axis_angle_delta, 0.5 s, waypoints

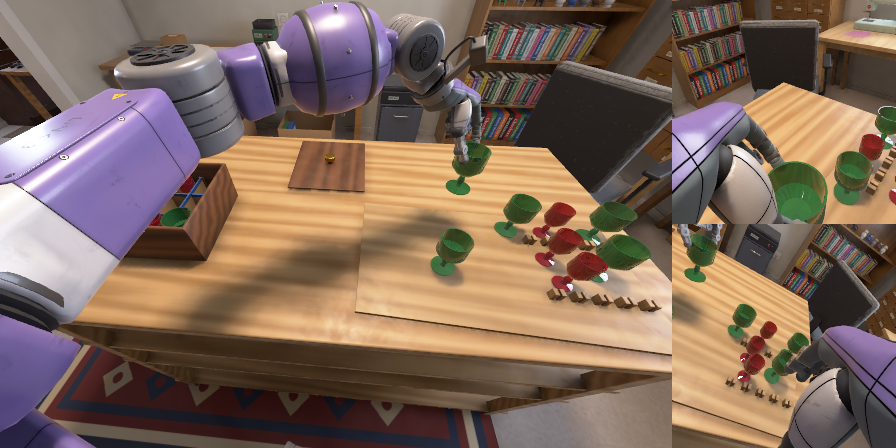R 345 -341 290, 0 0 -100, 100 0 0, 96, tips 15 -12 123, 21 106 124, 4 106 125, -13 107 122. L 646 -70 210, -16 -47 -87, -95 33 -1, 33, tips 15 -13 124, 15 -79 125, 7 -43 66, -10 -41 58. Base. Head 20 48. Camera 171 26 458, 63 23 -74, 34 -94 0

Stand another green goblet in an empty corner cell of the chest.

right position: 0.0 0.1 0.0
left position: -3.5 14.5 1.9; rotation: -0.02 0.04 1.00 12.4; gripper: 1.8; thumb: 0.1 -1.4 -0.1; index: 0.1 1.3 -0.2; middle: 0.0 -0.1 -0.3; ring: 0.0 -0.1 -0.1
base: 0.0 0.0 0.0
